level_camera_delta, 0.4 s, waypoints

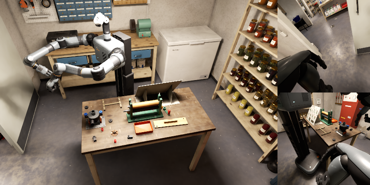R -849 1048 1455, 22 83 51, 81 14 -57, 19, tips 17 22 123, 26 71 125, 6 44 75, -13 40 66. L -705 1015 1172, 2 99 12, 74 -10 67, 29, tips 17 -15 124, 26 -78 125, 6 -44 75, -13 -40 67. Base. Camera 1288, 1 66 75, 100 -1 0

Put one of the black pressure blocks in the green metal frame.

R500500500500500500501t500500500i500500500m500500500r500500500 L571533389525502489494t500495500i500507500m500500500r500500500 B500500500
